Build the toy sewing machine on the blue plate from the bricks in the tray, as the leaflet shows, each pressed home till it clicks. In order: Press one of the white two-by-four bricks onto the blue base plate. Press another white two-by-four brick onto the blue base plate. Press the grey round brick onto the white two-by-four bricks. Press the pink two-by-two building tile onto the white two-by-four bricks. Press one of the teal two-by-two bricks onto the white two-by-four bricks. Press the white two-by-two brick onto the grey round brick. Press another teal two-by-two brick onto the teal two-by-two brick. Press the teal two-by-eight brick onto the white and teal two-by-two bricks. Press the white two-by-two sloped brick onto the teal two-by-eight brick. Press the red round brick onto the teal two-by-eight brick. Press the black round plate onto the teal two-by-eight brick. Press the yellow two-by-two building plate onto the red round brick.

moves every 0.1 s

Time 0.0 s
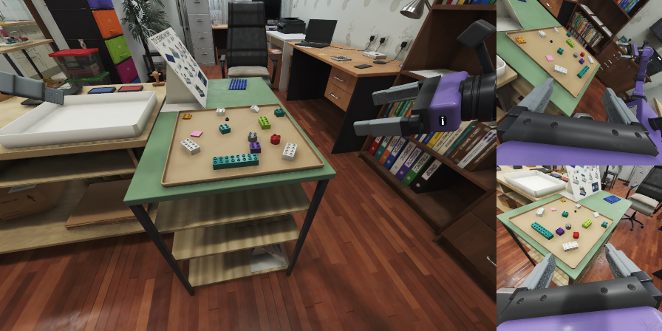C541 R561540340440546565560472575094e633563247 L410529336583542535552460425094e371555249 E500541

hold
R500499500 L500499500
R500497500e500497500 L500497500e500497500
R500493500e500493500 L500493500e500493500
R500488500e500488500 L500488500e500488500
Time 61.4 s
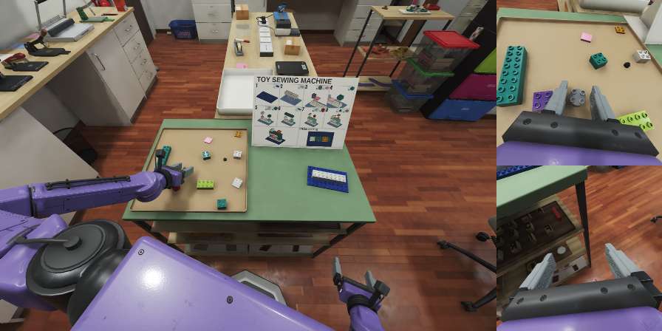C554 R589678274532557575592500461094e592609160 L437654362525560576595500468044e375569274 E523554

L500508500
hold
hold
hold
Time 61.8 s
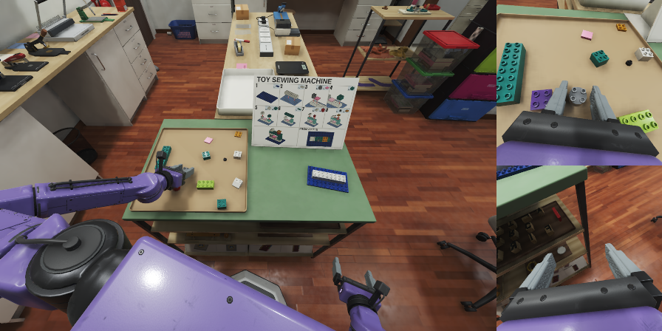C554 R589678274532557575592500461094e592609160 L437656362525560576595500468044e375570275 E523554

L500500500500500500460
L500500500500500500460
L500500500500500500460
L500500500500500500490
L500500500500500500490
L500500500500500500490
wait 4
L500491500e500493496
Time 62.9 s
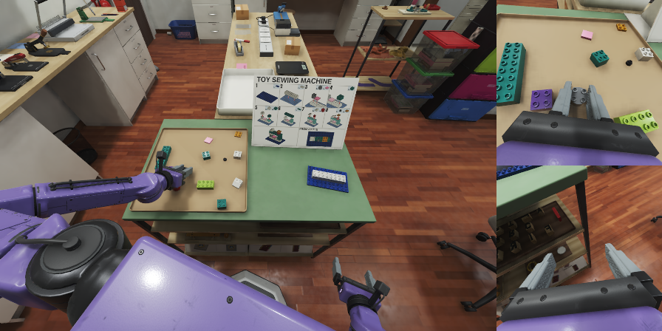C554 R589678274532557575592500461094e592609160 L437656362525560576595500468030e375570275 E523554

L502481500e499490492
L512470499500503500500e499486492
L526465498500508500500
L543467498500512500500
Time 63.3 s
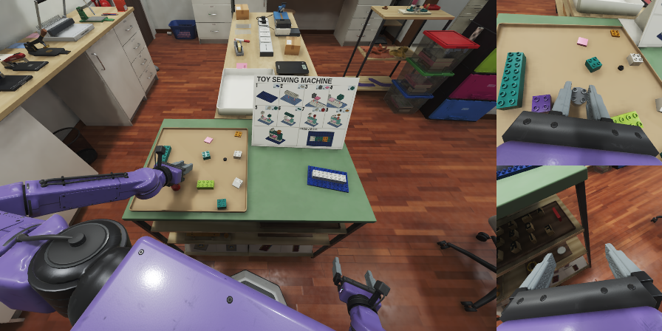C554 R589677274532557575592500461094e592609160 L440648362527560575594500466030e375566273 E523554

L557474498500516500500
L567481498500519500500
L571486497500520500500
L573490496500522499500
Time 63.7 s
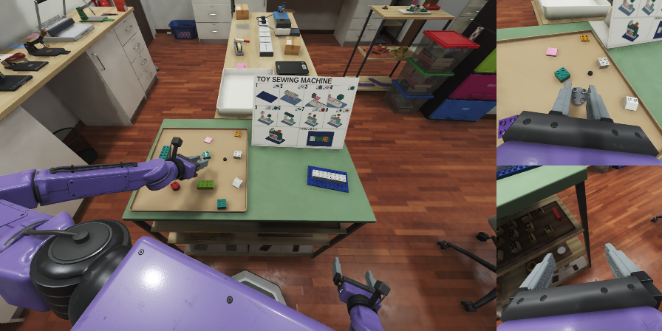C554 R589677274532557575592500461094e592609160 L459641361541561568586500448030e376567281 E523554

L574493495500523499500
L573494495500524499500
L572495495500524500500
L571496494500525500500
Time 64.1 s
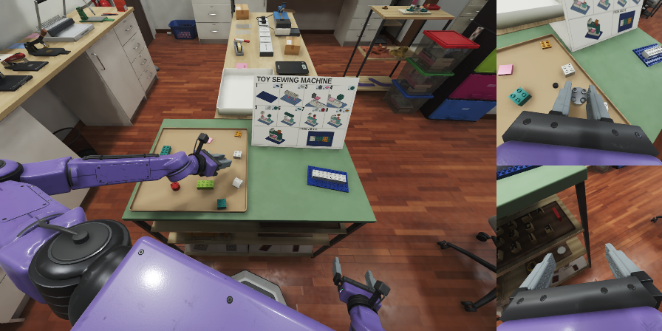C554 R589677274532557575592500461094e592609160 L482639360557561555570500428030e382574294 E523554

L570496494500525500500
L569497494500525500500
L568498494501524499500e537515541
L568498494501524499500e540512540
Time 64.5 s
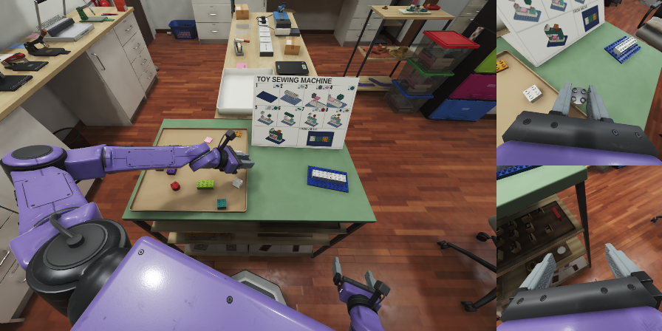C554 R589677274532557575592500461094e592609160 L505638358570561538548500412030e392579308 E523554

L568499494501524499500e546508540
L568500494500525500500e551506539
L569500494500525500500
L570501494500524500500
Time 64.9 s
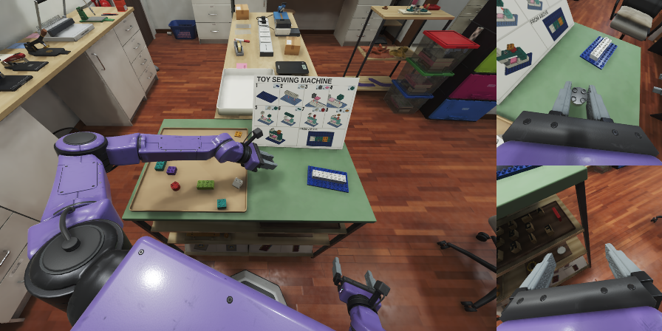C554 R589677274532557575592500461094e592609160 L527638356578560517522500402030e408582321 E523554

L570502494500523500500
L570503494500522500500
L569504493500520500500
L566506494500518499500
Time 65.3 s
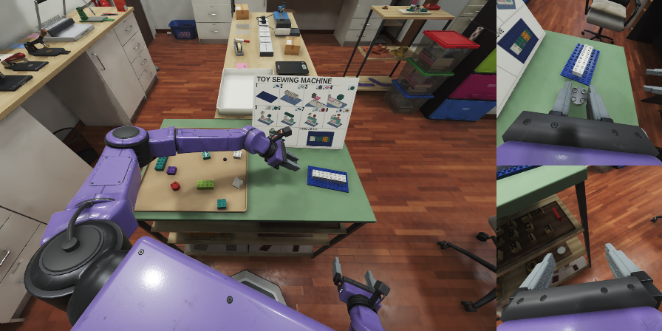C554 R589677274532557575592500461094e592609160 L550639354580561497497500400030e429586329 E523554

L561508495501516499500
L552512496501512500500
L542514497501509500500
L529516498500505500500
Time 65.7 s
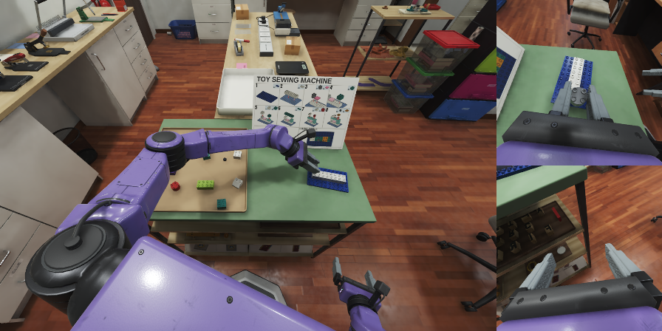C554 R589677274532557575592500461094e592609160 L568642353579560485481500402030e449591330 E523554

L518516499
L509513501
L504509501
L501505501
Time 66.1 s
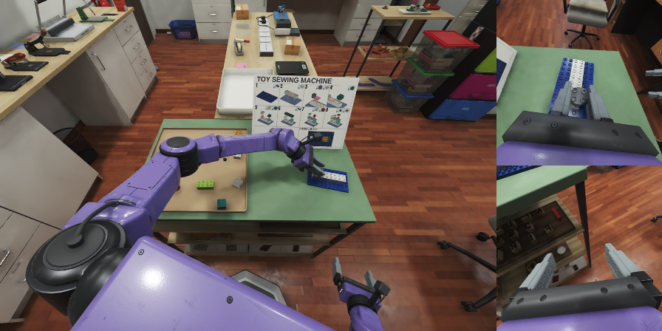C554 R589677274532557575592500461094e592609160 L573646353578560483479500402030e455594328 E523554

hold
hold
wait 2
L500501502
L501502503500501500500
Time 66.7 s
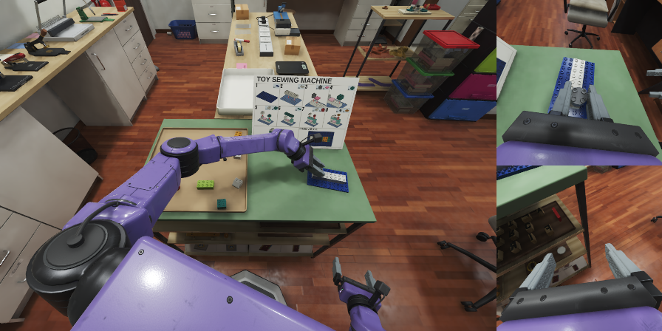C554 R589677274532557575592500461094e592609160 L573647353578560483479500402030e455595328 E523554

L502503505
L502504505500502500500
L501504504
L500504502
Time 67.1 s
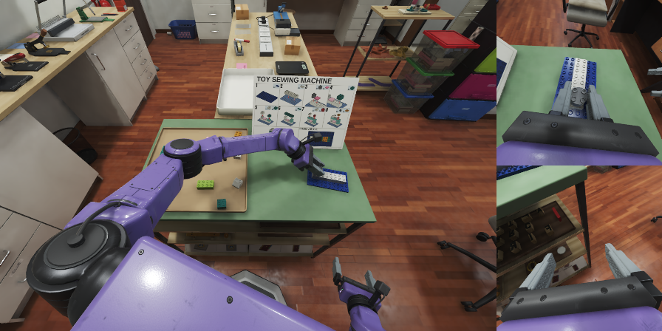C554 R589677274532557575592500461094e592609160 L573648354578560482477500403030e457595327 E523554

L500504500
L500504500
L500504500
L500505500
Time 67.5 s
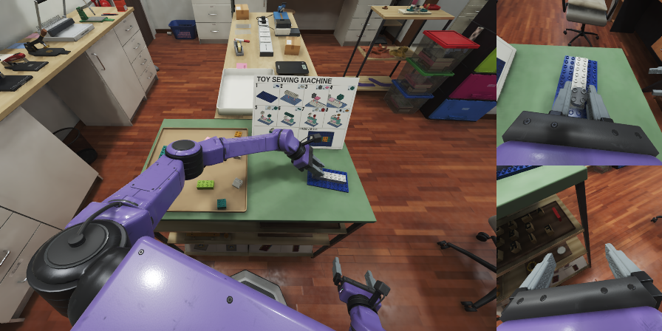C554 R589677274532557575592500461094e592609160 L573649354578560482477500403030e458596327 E523554

L500508500
L500512500
L500516500500500501500
L500517500
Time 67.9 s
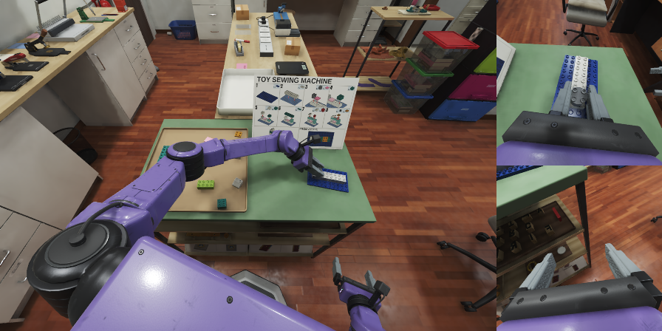C554 R589677275532557576592500461094e592609161 L574650355578559482477500403030e459597327 E523554

hold
hold
hold
hold
L500509500
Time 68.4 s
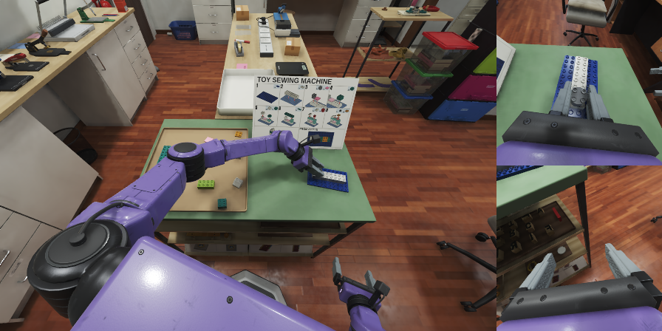C554 R590677275532557576592500461094e592609161 L574650355579559482477501403030e460598327 E523554

L500503500
L500501500
L500501500500500502514
hold
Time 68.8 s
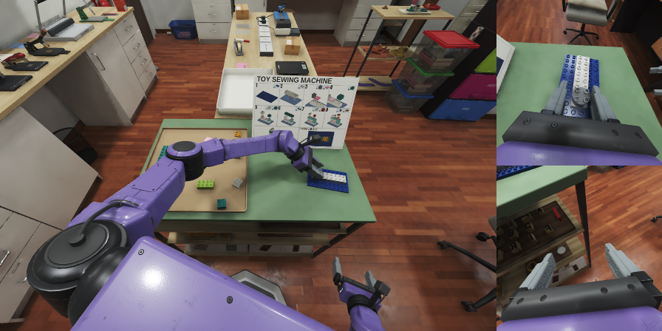C554 R589677274532557575592500461094e592609160 L573650354578560482477500403044e458597327 E523554

hold
hold
L499498500
L499490500
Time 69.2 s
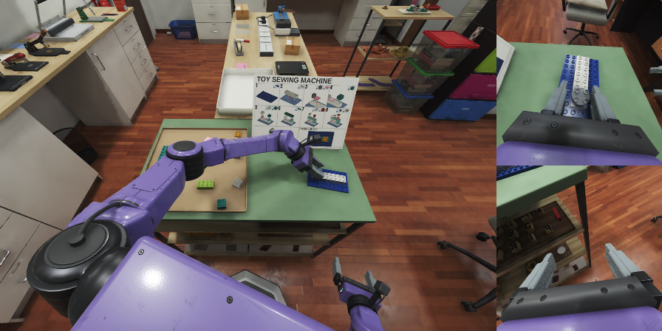C554 R589677274532557575592500461094e592609160 L573650354578560482477500403044e459596327 E523554

L498480501500499500500
L488470504500496500500
L475465506500492501506
L457468511500488502500
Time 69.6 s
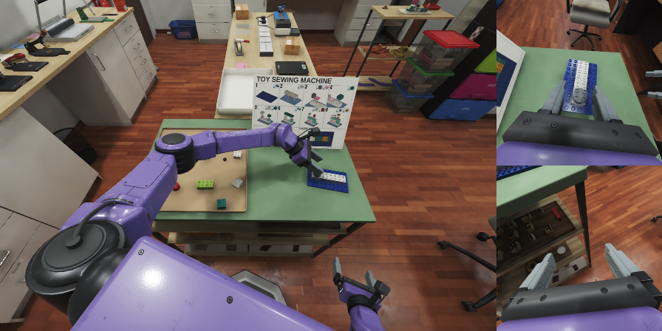C554 R589677274532557575592500461094e591609160 L569641356578561486482500402050e452592329 E523554

L444476514500484502500
L434485516500482502500
L430490517500480502500
L429494518499478503500
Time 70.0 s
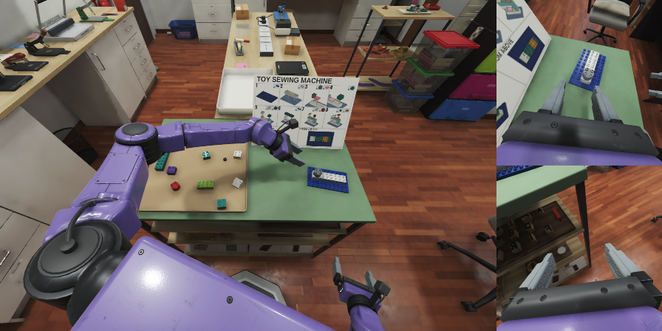C554 R589677274532557575592500461094e592609160 L548636361578563503503501400050e432584330 E523554

L429497519499477503500
L429499521499476503500
L430500523499476503500
L431501525499475503500
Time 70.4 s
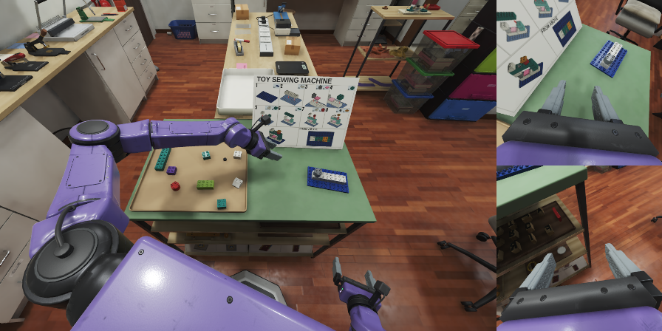C554 R589677274532557575592500461094e592609160 L526635368572565522529500404050e413578325 E523554

L432502527498475503500
L432503529498475503500
L433504531498475503500
L433504533498475503500
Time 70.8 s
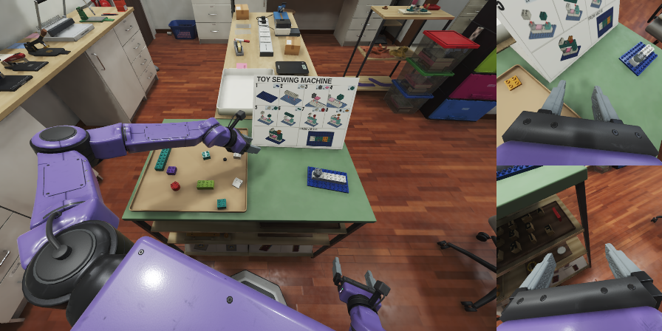C554 R589677274532557575592500461094e592609160 L504636377562568539554499416050e401575317 E523554

L433505535498475503500
L433506538498475503500
L434507539498476503500e485501485
L435508541498477503500e489503488
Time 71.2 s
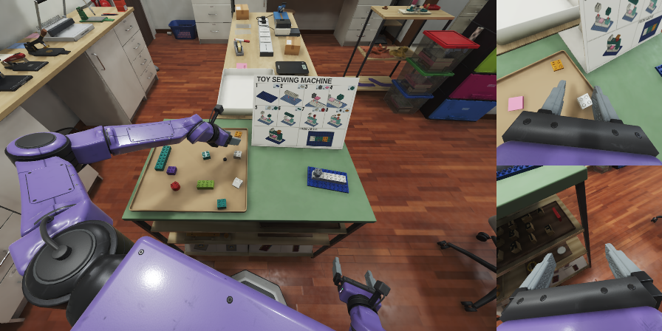C554 R589677274532557575592500461094e592609160 L483638389547571552575499434050e394574311 E523554

L436509540498478503500
L438510540498480502500
L443512536498483502500
L451514531499486501500
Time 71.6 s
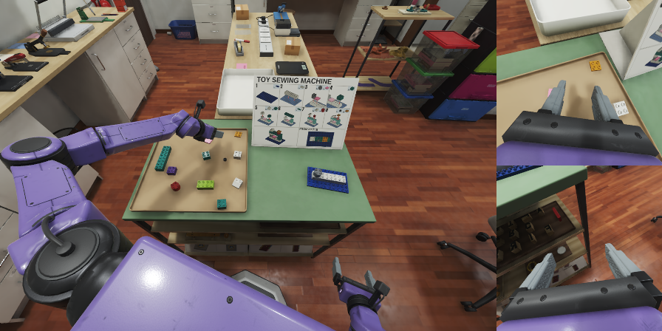C554 R589678274532557575592500461094e592609160 L463641401534573559587500451050e392575309 E523554

L460515525499490501500
L472516518
L482516512
L491513506
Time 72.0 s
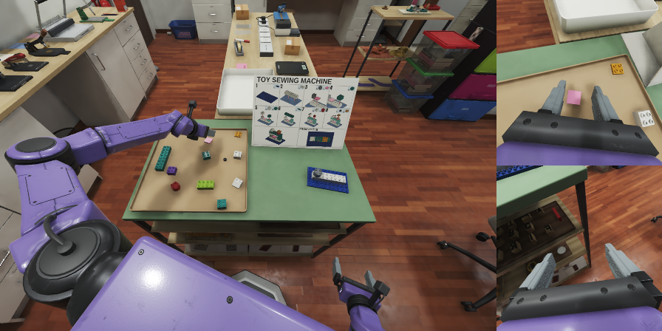C554 R589678274532557575592500461094e592609160 L454647407529574561590500457050e393576309 E523554

L496509503
hold
hold
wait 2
L500500500
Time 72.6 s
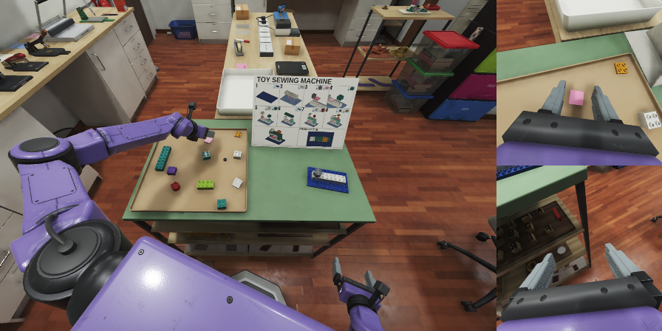C554 R589678274532557575592500461094e592609160 L454648408529574561590500457050e393577310 E523554

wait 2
L500504500501499500500
L501509500
L501515500501498500500
L501519500
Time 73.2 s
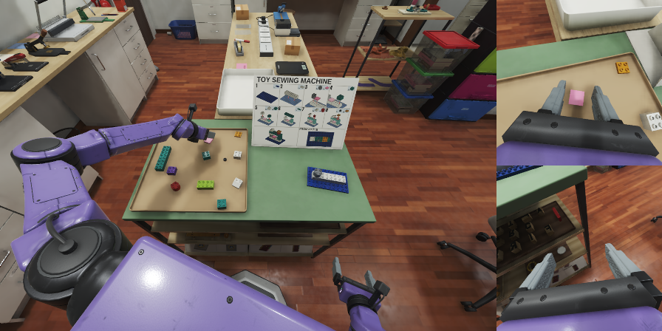C554 R589678274532557575592500461094e592609160 L454651408528573562591500458050e394578310 E523554

L500520499
L500517500
L500513499
L500509500
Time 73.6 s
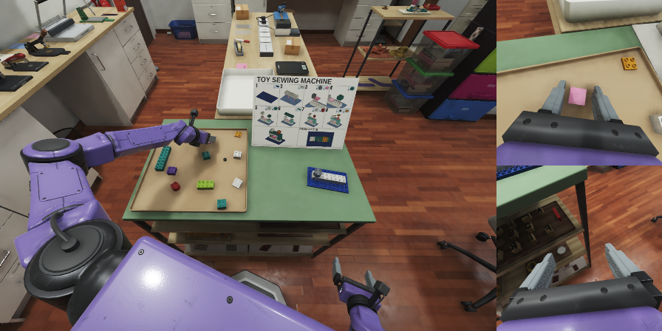C554 R589678274532557575592500461094e592609160 L454656408528573562591500459050e396579312 E523554

hold
hold
L500501500
hold
L500501500500500500460
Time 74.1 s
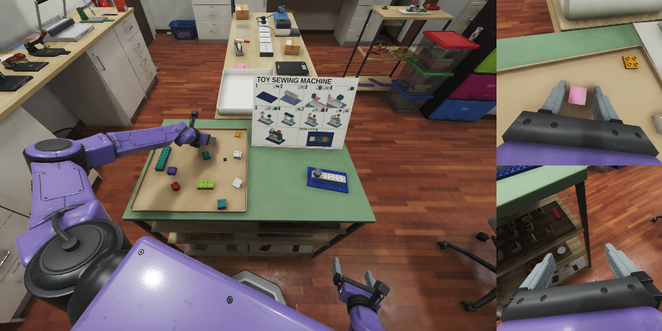C554 R589678274532557575592500461094e592609160 L454657408528573562591500459050e396580312 E523554

L500501500500500500460
L500501500500500500460
L499501501500500500490
L499501501500500500490
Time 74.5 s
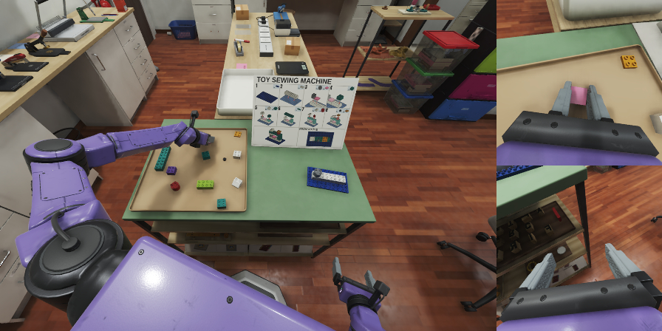C554 R589678274532557575592500461094e592610160 L454657408528573562591500459031e396580312 E523554

L499501501500500500490
hold
hold
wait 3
L500492500
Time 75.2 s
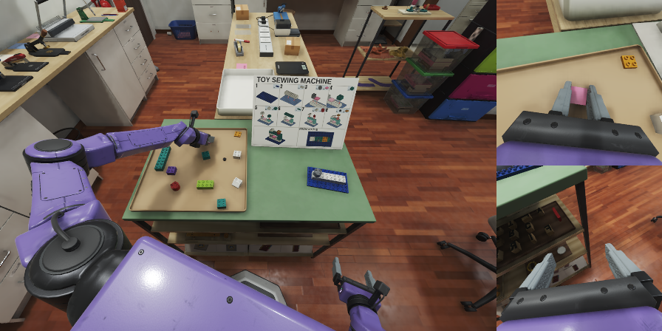C554 R589678274532557575592500461094e592609160 L454657408528573562591500459031e396580312 E523554

L501482499
L510469494500504500500
L522463486500507500500
L536465477500511500500
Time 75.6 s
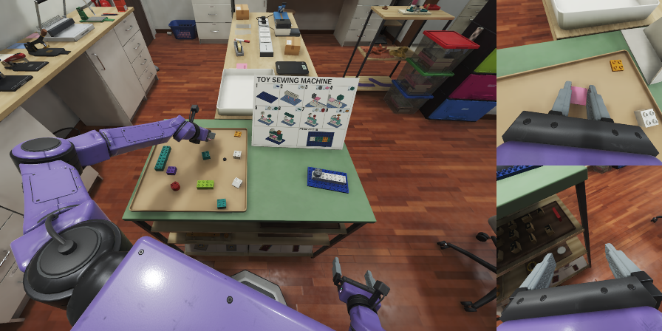C554 R589678274532557575592500461094e592609160 L458648405531573561589500455031e394577310 E523554

L548471470500515500500
L556479465500517500500
L560484463499519500500
L562488461499520500500e508501508
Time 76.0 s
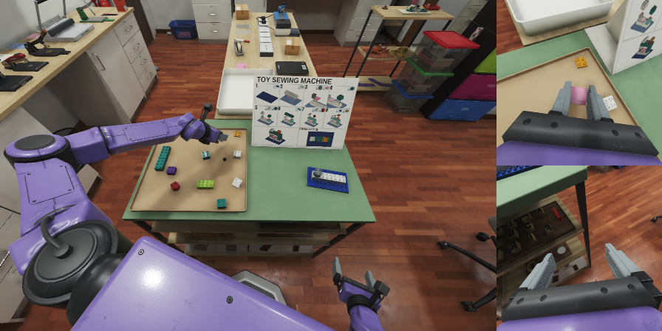C554 R589678274532557575592500461094e592609160 L475641395541573554579500439031e393575310 E523554

L562490460499521500500
L563492461500522500500
L563492462500523500500
L565493463500524500500
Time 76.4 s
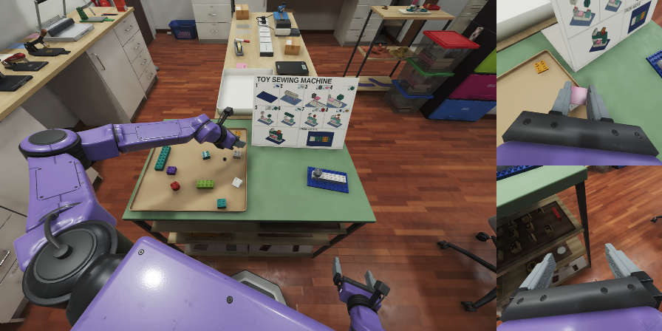C554 R589677274532557575592500461094e592609160 L495638382553573543562500422031e398575314 E523554

L565494465500524500500
L566495467500524500500
L567496468500524500500e535503523
L567496470500524499500e540505523
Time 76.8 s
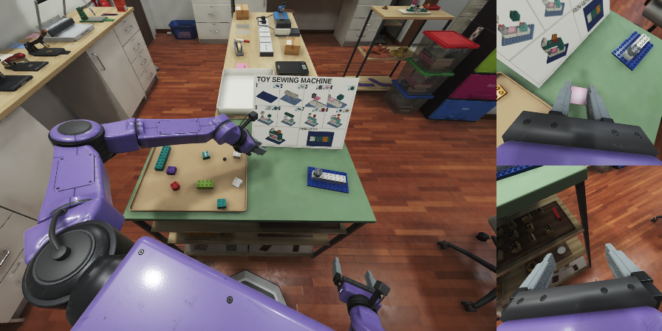C554 R589677274532557575592500461094e592609160 L517637372562573527539501408031e407575321 E523554

L568497472500524499500e544507522
L568498474500524500500e550508521
L568499475500523500500e554508519
L568499477500522500500
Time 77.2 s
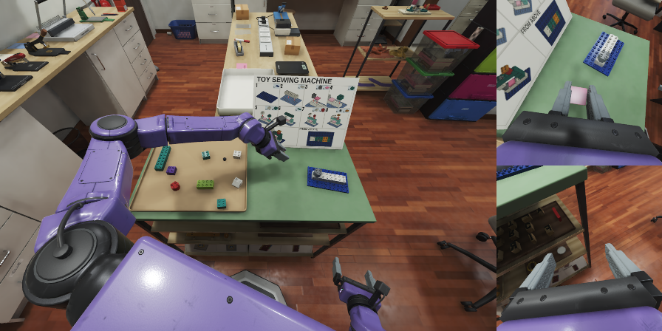C554 R589678274532557575592500461094e592609160 L539636364567574510514500401031e423577329 E523554

L568500479500521499500
L569501480500520499500
L568503482500519500500
L565504483500517500500
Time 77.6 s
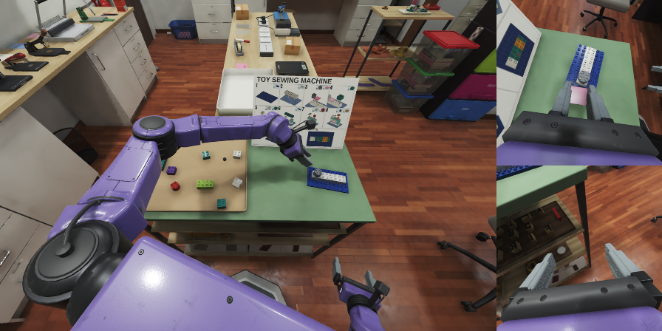C554 R589678274532557575592500461094e592609160 L561637357568574494491500400031e443581332 E523554

L560507485501514500500
L552510487501511499500
L542512490501508500500
L529514494
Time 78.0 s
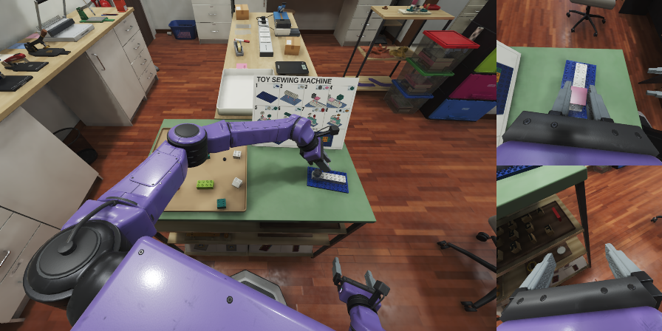C554 R589678274532557575592500461094e591609160 L577640353566573486478500402031e463584329 E523554

L519514497500502500500
L510511499
L504508499
L501505500
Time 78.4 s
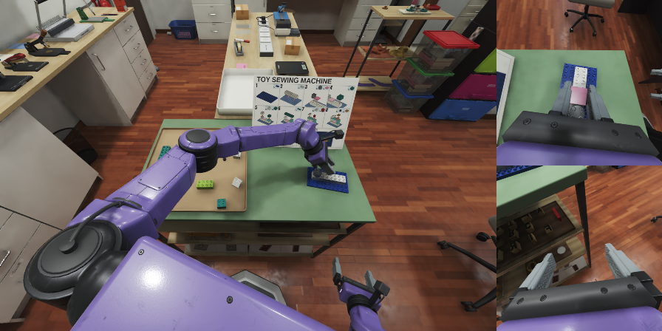C554 R589678274532557575592500461094e592609160 L581644353566573485477500403031e469587327 E523554

hold
hold
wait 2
L500501500500499500500
L500501499
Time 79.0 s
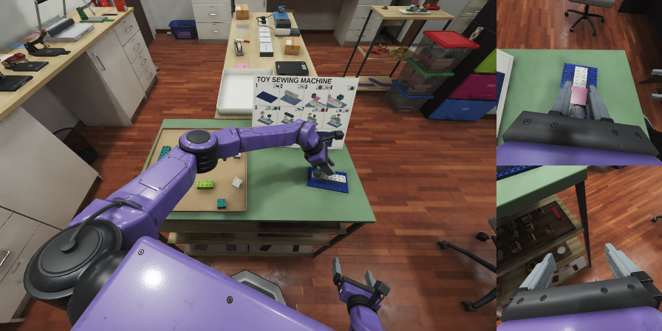C554 R589678274532557575592500461094e592609160 L581644353566573485478500403031e469587327 E523554

L499503498500498500500
L499504497
L499508498
L500512499
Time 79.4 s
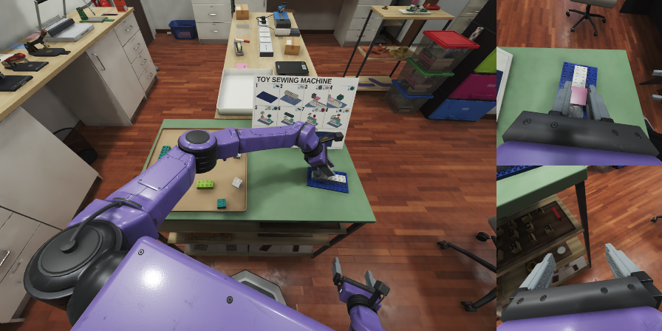C554 R589678274532557575592500461094e592609160 L581645352566573486479500402031e469588327 E523554

L500514500
L500514500
L499510500
L499506500
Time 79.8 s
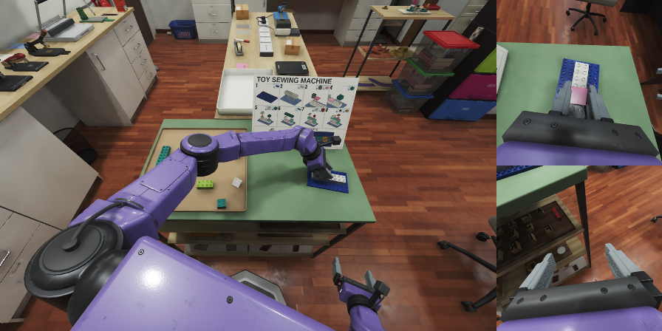C554 R589678274532557575592500461094e592609160 L581650352567573486479500402031e470590326 E523554

L499504500
L499504500500500501500
L500504500
L500505500
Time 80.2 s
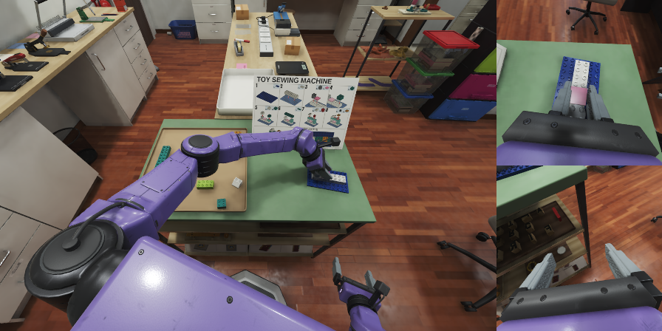C554 R589678274532557575592500461094e592609160 L580651352566574486479500402031e470590326 E523554

L500507500
L500511500
L500513500
L500515500
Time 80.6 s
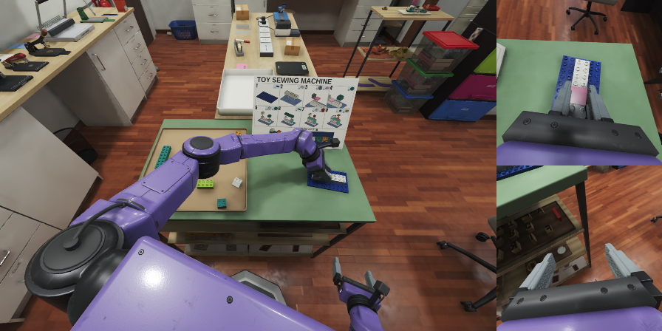C554 R589678275532557576592500461094e592609161 L581652352567573486479501402031e471591326 E523554

hold
hold
hold
L500507500
L500502500
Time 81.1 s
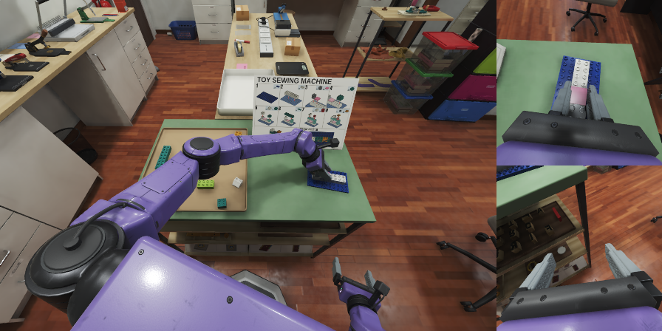C554 R590678275532557576592500461094e592610161 L581652353567573486479501402031e471592326 E523554

L500501500
L500501500500500501513
hold
hold
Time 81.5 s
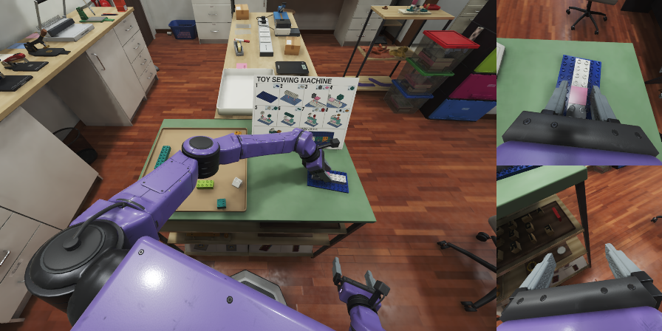C554 R589677274532557575592500461094e592609160 L581652352566574486479500402044e470591325 E523554

hold
L500497500
L500490500
L498481500
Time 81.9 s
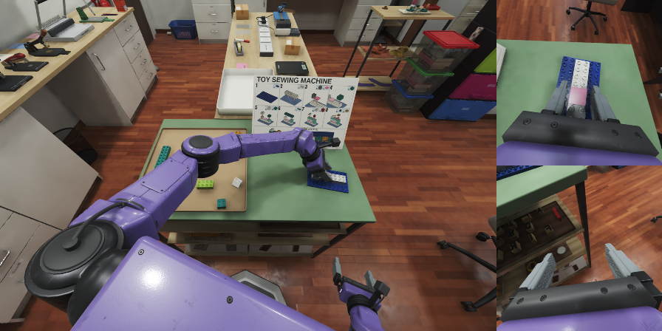C554 R589678274532557575592500461094e592609160 L581651352566574486479501402044e470591326 E523554

L491469500500499500500
L481462499499498499506
L465464498499497499500
L450472497499496498500
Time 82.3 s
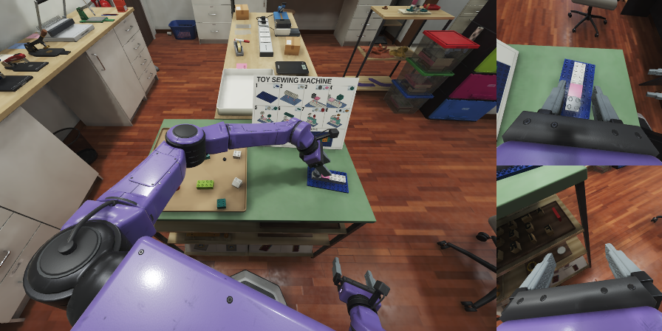C554 R589678274532557575592500461094e591609160 L574640352567573488482500402050e461585330 E523554

L438482496499496498500
L433489496499496497500
L431494494499495497500
L431497493499495497500
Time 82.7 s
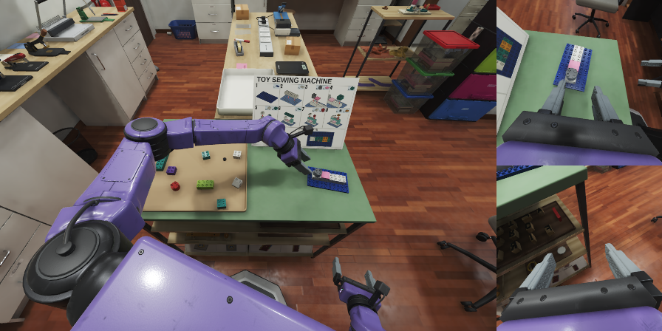C554 R589678274532557575592500461094e592609160 L553636350570571492488501401050e438582331 E523554

L431499490499494497500
L431500488499494497500
L431501485499494497500
L432502482499494497500
